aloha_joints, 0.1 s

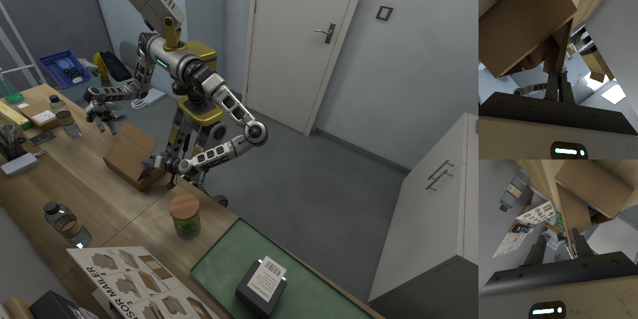R joints 13 21 -17 110 82 -72 75, 407 -26 910, 13 93 -34, -66 -18 -73, 50. L joints -23 72 -13 115 160 -32 14, 356 208 877, 45 -86 -23, 63 13 76, 5. Torso joints 396. Base. Camera 548 931 1602, -50 -48 -72, -74 67 7
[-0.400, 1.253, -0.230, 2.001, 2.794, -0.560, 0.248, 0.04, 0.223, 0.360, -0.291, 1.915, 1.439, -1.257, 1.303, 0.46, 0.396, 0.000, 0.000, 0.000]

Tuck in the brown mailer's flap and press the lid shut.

[-0.402, 1.243, -0.226, 1.996, 2.797, -0.568, 0.242, 0.00, 0.359, 0.346, -0.437, 2.140, 1.064, -1.372, 1.817, 0.46, 0.395, 0.000, 0.000, 0.000]
